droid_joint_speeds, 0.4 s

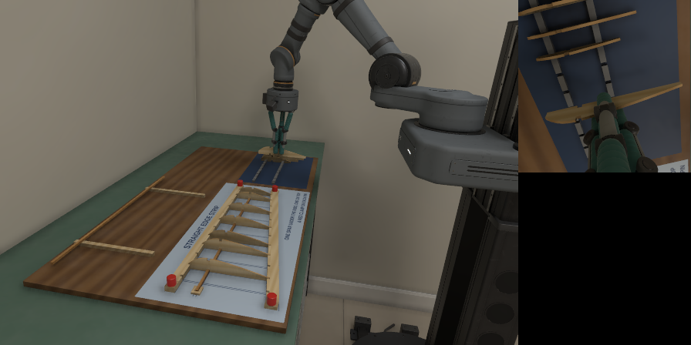R joints 36 -9 37 115 -8 33 25, 493 -249 876, 1 0 -100, -87 -50 -1, 7. Torso joints 771. Base. Camera 331 941 1224, 18 -92 -34, -98 -20 4

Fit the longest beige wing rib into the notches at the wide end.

[-0.40, -0.12, -0.21, 0.48, 0.09, -0.32, 0.61, 0.96, 0.000, 0.000, 0.000, 0.000]
